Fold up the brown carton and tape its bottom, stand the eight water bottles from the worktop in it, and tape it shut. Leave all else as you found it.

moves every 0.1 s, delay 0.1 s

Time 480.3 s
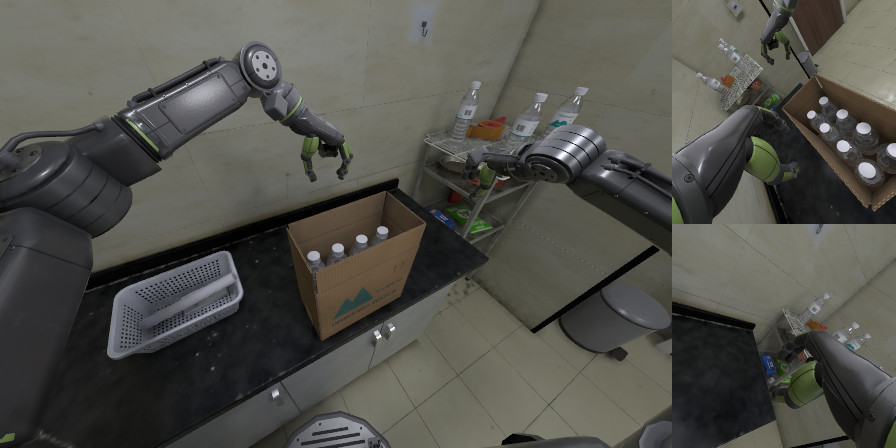C543 R584575368504595531512469594046t515516624i523578626m507578625r490540566l479539559e626557272 L491566364504600500402504483047t515484624i524423626m506422625r490460566l478461560e422540304 E493543

L480509502501516493500
L487506500501510495500
L493503499501505498500
L497500498
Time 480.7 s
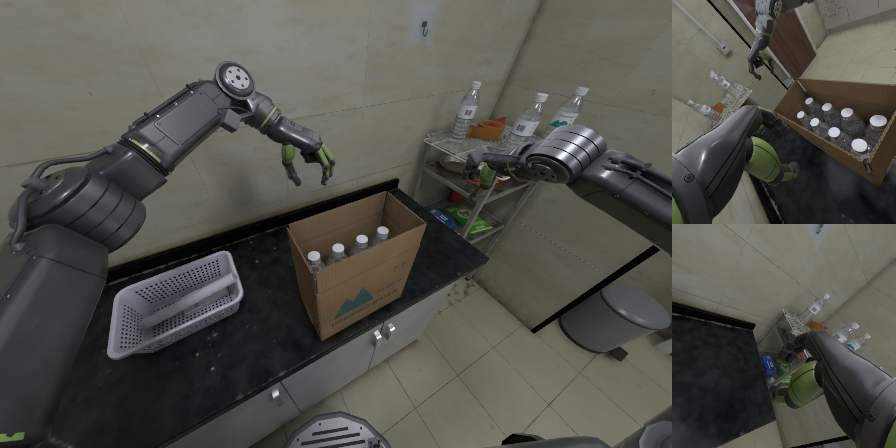C543 R585575367504595531512469594046t515516624i523578626m507578625r490540566l479539559e626556272 L484570365514599499401514503047t515484624i524423626m506422625r490460566l478461560e423544304 E493543

hold
hold
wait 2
B499499502
B495494510
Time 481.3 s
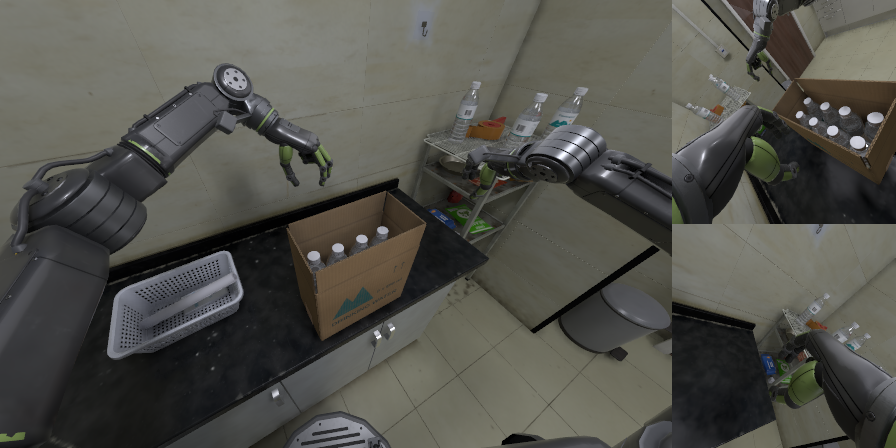C543 R584575367504595531512469594046t515516624i523578626m507578625r490540566l479539559e626556272 L484570365514599499401514504047t515484624i524423626m506422625r490460566l478461560e423544304 E493543

B490487522
L501498496500500500500 B484479535
B479473546
B475467556
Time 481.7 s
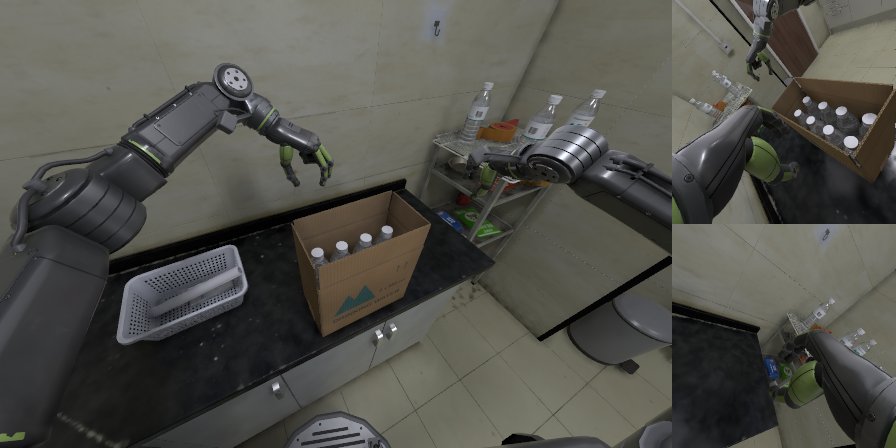C543 R585575367504595531512469594046t515516624i523578626m507578625r490540566l479539559e629556272 L484570364514599499401514504047t515484624i524423626m506422625r490460566l478461560e424544300 E493543

B472462563
B470458569
B468455574
B467454576
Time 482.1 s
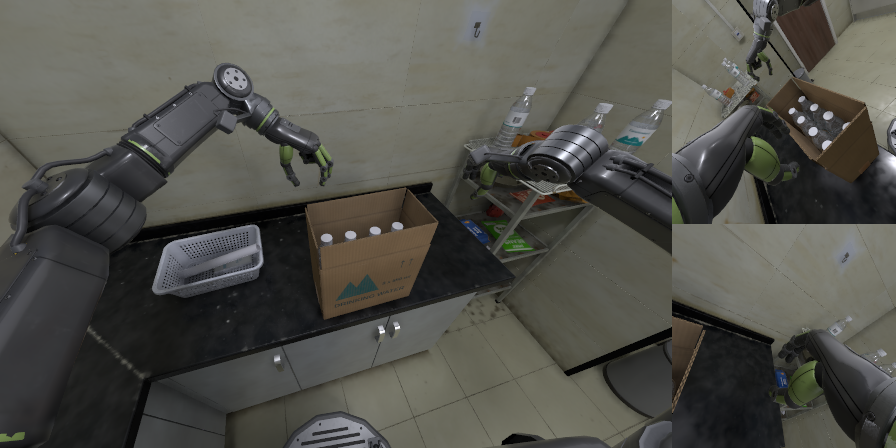C542 R585575368504595531512469594046t515516624i523578626m507578625r490540566l479539559e628556274 L484570365514599499401514504047t515484624i524423626m506422625r490460566l478461560e424544301 E493543

B466453577
B468454575
L499499499 B469457572
B472461565
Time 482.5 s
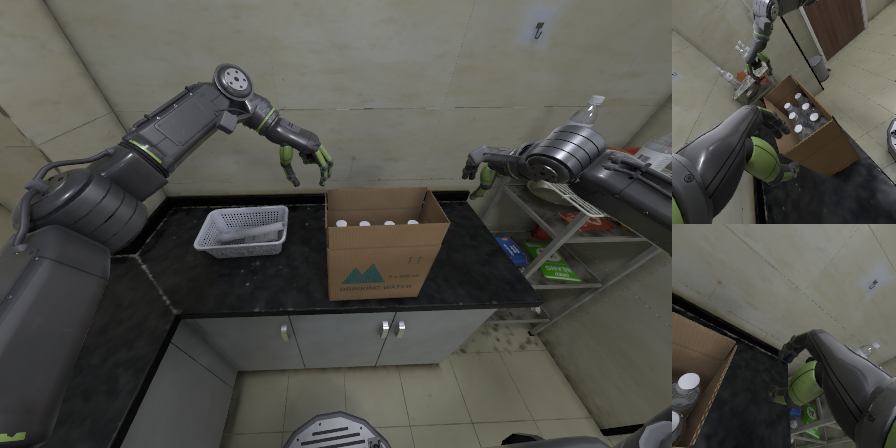C542 R585575368504595531512469594046t515516624i523578626m507578625r490540566l479539559e627557275 L484570365514599499401514504047t515484624i524423626m506422625r490460566l478461560e423545302 E493543

B475466557
B479472547
B483478537
B489485525
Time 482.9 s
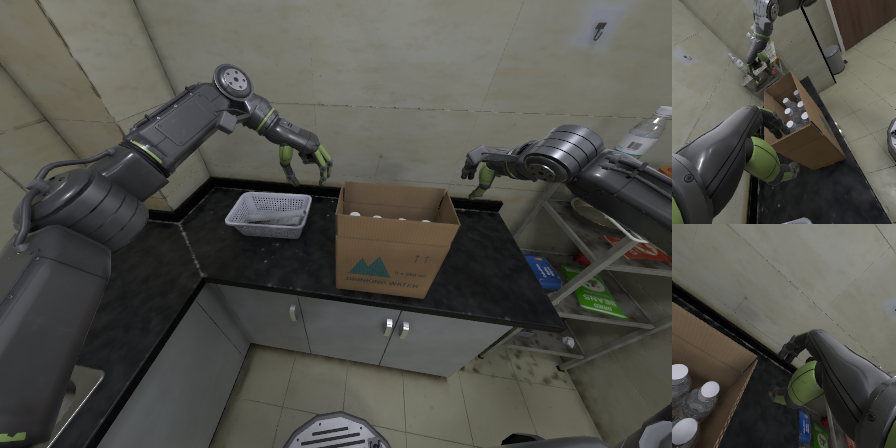C542 R584575368504595531512469594046t515516624i523578626m507578625r490540566l479539559e626557274 L483570365514599499401514504047t515484624i524423626m506422625r490460566l478461560e422545303 E493543

B494493513
hold
hold
hold
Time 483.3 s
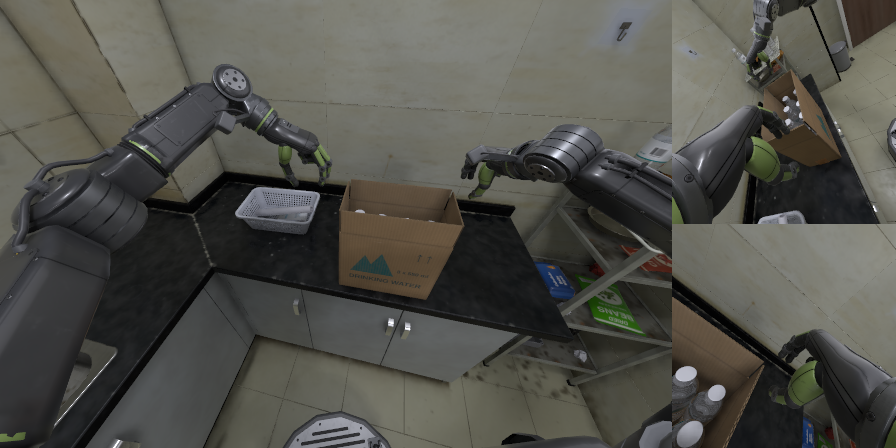C542 R584575368504595531512469594046t515516624i523578626m507578625r490540566l479539559e625557273 L483570365514599499401514504047t515484624i524423626m506422625r490460566l478461560e422545305 E493543

hold
hold
hold
hold
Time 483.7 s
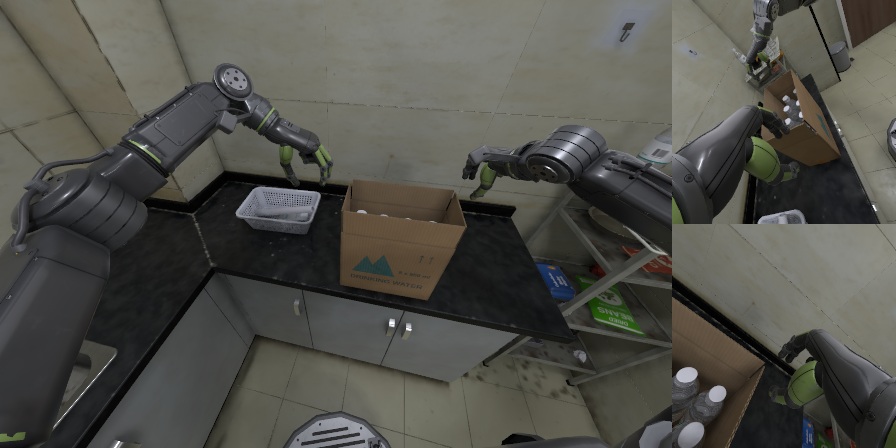C543 R585575367504595531512469594046t515516624i523578626m507578625r490540566l479539559e626556272 L484570365514599499401514504047t515484624i524423626m506422625r490460566l478461560e423544304 E493543

hold
hold
hold
Lt500501500i500498500
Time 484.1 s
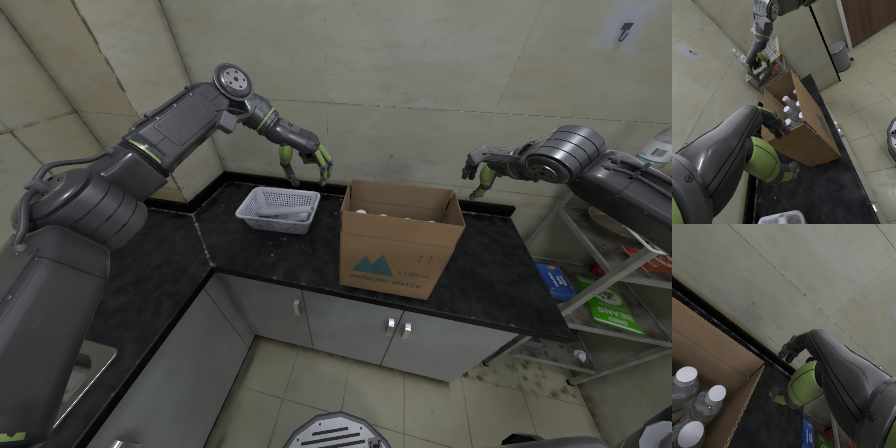C543 R584575368504595531512469594046t515516624i523578626m507578625r490540566l479539559e626557272 L484570365514599499401514504047t515484624i524423626m506422625r490460566l478461560e423544304 E493543

Lt500507501i499490501m500495501r500500504l501501501
Lt500517501i498484501m499485501r499500526l502502516
Lt500523500i497478499m498477501r497469552l499488540
Lt500520498m498479499r497441548l493455545
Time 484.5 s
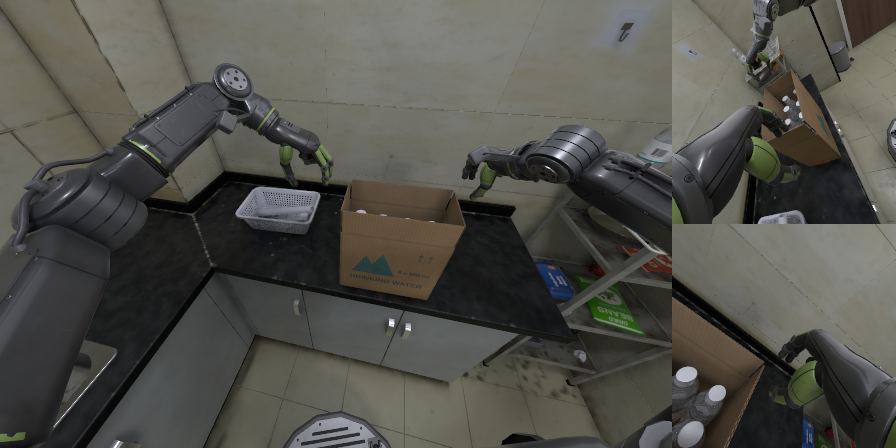C543 R584575367504595531512469594046t515516624i523578626m507578625r490540566l479539559e626556272 L484570365514599499401514504072t515496625i523409627m506411626r490462585l480464571e423544304 E493543

Li499489498m499487499r499443525l492435523
Lr500465503l493450500
Lr500484498l500480494
Ll501495497
